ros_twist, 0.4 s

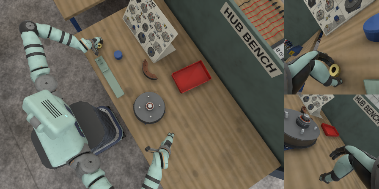R 487 -341 152, 0 0 -100, 94 35 0, 57, tips 13 4 104, 20 73 105, 6 74 106. L 440 444 14, 0 0 -100, -82 -58 0, 47, tips 13 -9 104, 20 -69 105, 5 -69 105. Base. Camera 402 -223 1235, 10 16 -98, 86 -51 0

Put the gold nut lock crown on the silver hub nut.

right_twist: {linear: {x: 0.000, y: 0.000, z: 0.000}, angular: {x: 0.00, y: 0.00, z: 0.00}}
right_gripper: {position: 0.057}
right_thumb: {thumb_x: 0.000, thumb_y: 0.000, thumb_z: 0.000}
right_index: {index_x: 0.000, index_y: 0.000, index_z: 0.000}
right_middle: {middle_x: 0.000, middle_y: 0.000, middle_z: 0.000}
left_twist: {linear: {x: 0.000, y: 0.000, z: 0.000}, angular: {x: 0.00, y: 0.00, z: 0.00}}
left_gripper: {position: 0.033}
left_thumb: {thumb_x: 0.000, thumb_y: -0.019, thumb_z: 0.000}
left_index: {index_x: 0.000, index_y: 0.018, index_z: 0.000}
left_middle: {middle_x: 0.000, middle_y: 0.018, middle_z: 0.000}
cmd_vel: {linear: {x: 0.000, y: 0.000}, angular: {z: 0.000}}
